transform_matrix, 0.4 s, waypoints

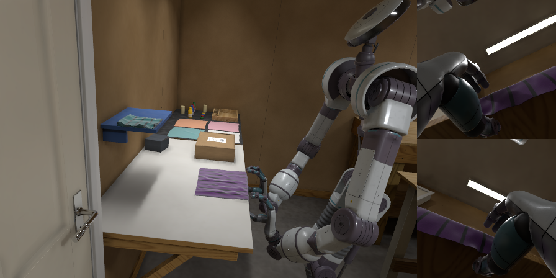R 451 -170 820, 91 13 40, -39 -6 92, 70, tips 21 12 154, 30 103 155, 6 103 155. L 446 86 812, 91 -13 40, 39 -6 -92, 70, tips 21 -13 153, 30 -103 154, 6 -103 154. Base. Camera 600 1290 1509, 5 -95 -32, -99 -7 7
right matrix: -0.142 -0.391 0.909 0.451 0.990 -0.064 0.128 -0.170 0.008 0.918 0.396 0.820; gripper: 0.070; thumb: 0.021 0.012 0.154; index: 0.030 0.103 0.155; middle: 0.006 0.103 0.155
left matrix: -0.138 0.393 0.909 0.446 -0.990 -0.057 -0.125 0.086 0.003 -0.918 0.397 0.812; gripper: 0.070; thumb: 0.021 -0.013 0.153; index: 0.030 -0.103 0.154; middle: 0.006 -0.103 0.154
base: 0.000 0.000 0.000

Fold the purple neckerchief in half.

right matrix: -0.143 -0.392 0.909 0.448 0.990 -0.056 0.131 -0.170 -0.001 0.918 0.395 0.833; thumb: 0.021 0.013 0.154
left matrix: -0.138 0.393 0.909 0.442 -0.990 -0.058 -0.125 0.087 0.003 -0.918 0.397 0.827; middle: 0.006 -0.104 0.154
